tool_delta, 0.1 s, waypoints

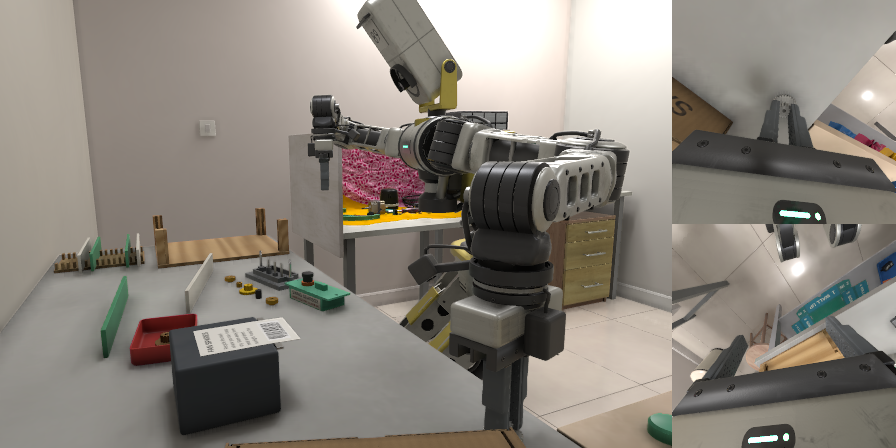R -32 108 1295, 0 100 0, 0 0 -100, 110. L 153 257 402, 0 100 0, 77 0 64, 14. Base. Camera 1022, 0 17 99, 100 2 0

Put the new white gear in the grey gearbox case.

R499500500 L502500462500500499495 B501500500
